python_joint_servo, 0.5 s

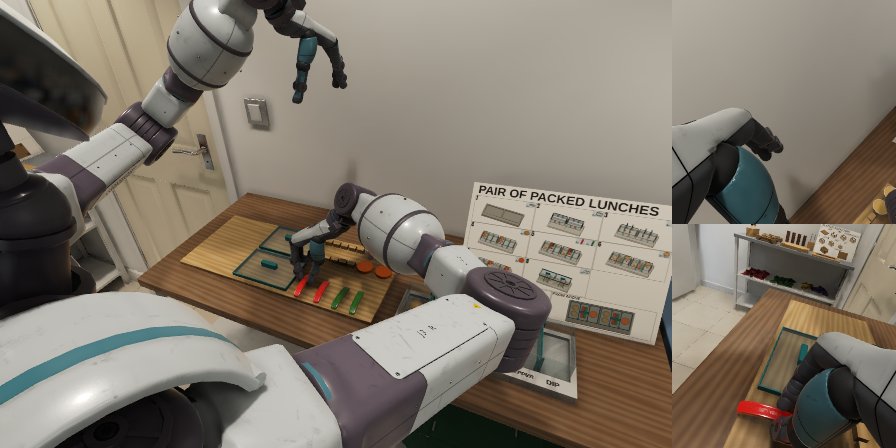R joints 91 15 -87 85 106 -65 -35, 565 195 43, -29 -8 -95, -22 98 -1, 2, tips 21 42 154, 24 73 156, 9 55 84. L joints 101 44 -42 106 62 -108 43, 720 240 489, 0 0 -100, -100 0 0, 119, tips 22 14 152, 30 -130 154, 6 -130 154. Torso joints 500. Base. Camera 88 -388 716, 59 57 -57, 66 -75 -6
right.servo_j([1.581, 0.258, -1.522, 1.486, 1.854, -1.135, -0.617])
right.gripper.move(0.002)
right.move_thumb(0.021, 0.042, 0.154)
right.move_index(0.024, 0.073, 0.156)
right.move_middle(0.009, 0.055, 0.084)
left.servo_j([1.764, 0.776, -0.741, 1.846, 1.078, -1.880, 0.754])
left.gripper.move(0.119)
left.move_thumb(0.022, 0.014, 0.152)
left.move_index(0.030, -0.130, 0.154)
left.move_middle(0.006, -0.130, 0.154)
torso.move(0.500)
base.move(0.000, 0.000, 0.000)

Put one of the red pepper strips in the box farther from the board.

right.servo_j([1.592, 0.305, -1.534, 1.600, 1.749, -1.045, -0.573])
right.gripper.move(0.000)
right.move_thumb(0.023, 0.048, 0.152)
right.move_index(0.025, 0.067, 0.154)
right.move_middle(0.009, 0.055, 0.085)
left.servo_j([1.764, 0.776, -0.741, 1.849, 1.078, -1.882, 0.756])
